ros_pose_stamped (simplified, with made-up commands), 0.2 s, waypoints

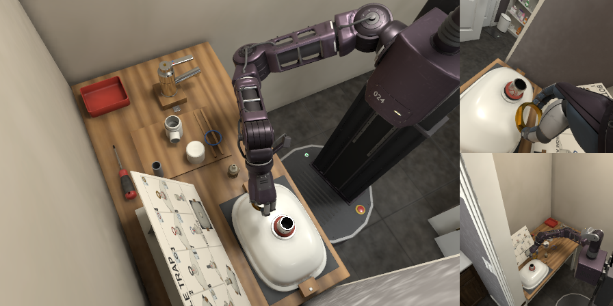R 509 -32 179, 1 -2 -100, 42 91 -1, 43, tips 13 11 104, 19 66 105, 5 66 105, -9 36 47, -18 35 43. Camera 791 102 1021, -32 -31 -90, -77 63 6
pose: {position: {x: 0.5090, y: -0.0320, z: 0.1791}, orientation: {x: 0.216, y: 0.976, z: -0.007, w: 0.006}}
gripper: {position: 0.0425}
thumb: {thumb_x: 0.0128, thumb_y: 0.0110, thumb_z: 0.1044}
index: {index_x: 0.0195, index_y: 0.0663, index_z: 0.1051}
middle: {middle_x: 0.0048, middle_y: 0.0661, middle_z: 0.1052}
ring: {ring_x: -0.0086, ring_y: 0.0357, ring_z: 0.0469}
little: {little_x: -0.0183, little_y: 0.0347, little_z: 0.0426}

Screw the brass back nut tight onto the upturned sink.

pose: {position: {x: 0.4964, y: 0.0223, z: 0.1866}, orientation: {x: 0.087, y: 0.996, z: -0.005, w: 0.002}}
gripper: {position: 0.0287}
thumb: {thumb_x: 0.0139, thumb_y: 0.0340, thumb_z: 0.0994}
index: {index_x: 0.0187, index_y: 0.0556, index_z: 0.1034}
middle: {middle_x: 0.0046, middle_y: 0.0533, middle_z: 0.1021}
ring: {ring_x: -0.0089, ring_y: 0.0350, ring_z: 0.0475}
little: {little_x: -0.0177, little_y: 0.0339, little_z: 0.0434}
